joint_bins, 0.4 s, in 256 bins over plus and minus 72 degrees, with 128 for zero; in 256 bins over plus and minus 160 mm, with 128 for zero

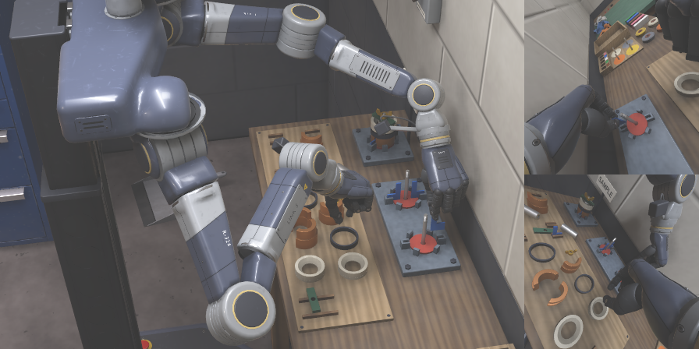R joints 66 51 -97 124 38 -72 26, 400 -120 121, 0 0 -100, 87 50 0, 4, tips 15 33 124, 16 60 125, 7 44 74, -10 41 66, -22 39 60. L joints -4 76 -90 35 118 -53 -60, 586 -122 95, 0 -8 -100, -9 99 -8, 0, tips 15 -37 125, 17 -51 125, 6 -44 67, -10 -41 60, -21 -40 54. Torso joints 607. Base. Camera 112 -1357 1299, 8 76 -64, 99 -14 -5

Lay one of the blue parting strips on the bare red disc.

128 128 128 128 128 128 128 11 128 128 128 128 128 128 128 128 128 128 128 128 128 128 128 127 126 129 126 127 129 126 0 128 128 128 128 127 128 128 127 127 128 128 128 128 128 128 128 128 128 128
